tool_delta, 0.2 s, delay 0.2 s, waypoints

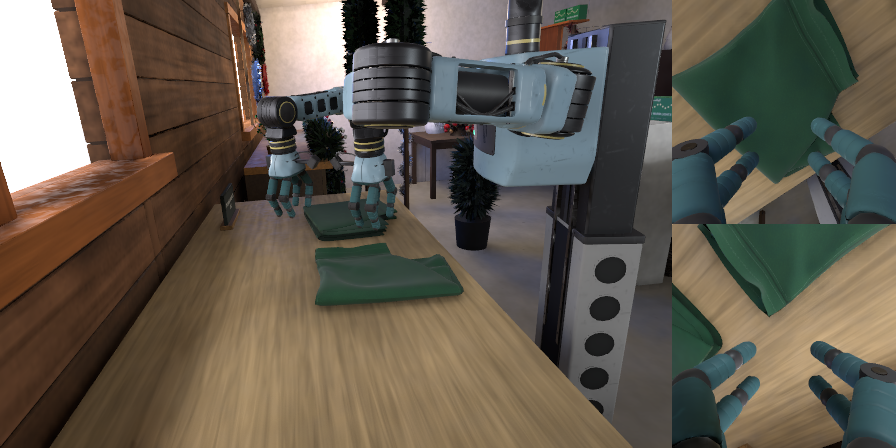R -118 266 963, 6 99 9, -52 11 -85, 47, tips 19 -32 131, 19 31 131, -19 32 131, -19 -32 131. L 65 266 846, 5 99 9, 52 -10 85, 48, tips 18 32 131, 19 -32 131, -19 -32 131, -19 31 131. Base. Camera 412, -2 31 95, 100 6 0

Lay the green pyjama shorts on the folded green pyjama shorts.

R500500499499499499501t500500500i500500500m500500499r500500500 L500500500500500499501t500500500i500500500m500499501r500500500 B492488548
